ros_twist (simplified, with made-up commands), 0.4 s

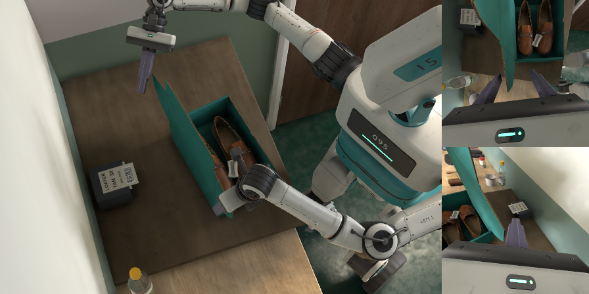R 446 -588 224, 68 45 -58, 57 -82 4, 0. L 485 -166 223, 3 -29 -96, -99 13 -7, 80. Base. Camera 905 260 1722, -30 -34 -89, -75 67 0

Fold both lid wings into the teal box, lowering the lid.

right_twist: {linear: {x: 0.000, y: 0.001, z: -0.001}, angular: {x: 0.00, y: 0.00, z: 0.00}}
right_gripper: {position: 0.000}
left_twist: {linear: {x: 0.000, y: 0.000, z: -0.001}, angular: {x: 0.00, y: 0.00, z: 0.00}}
left_gripper: {position: 0.041}
cmd_vel: {linear: {x: 0.000, y: 0.000}, angular: {z: 0.000}}
